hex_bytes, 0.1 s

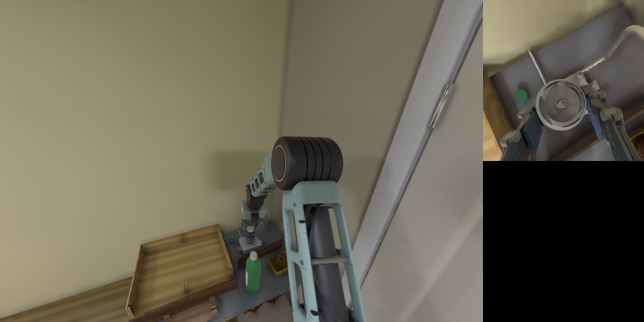R 46 598 618, -3 93 36, 99 -1 12, 49. Base. Camera 741, 0 38 92, 100 0 0

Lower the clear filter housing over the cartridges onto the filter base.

800800800800800800B5E800800800
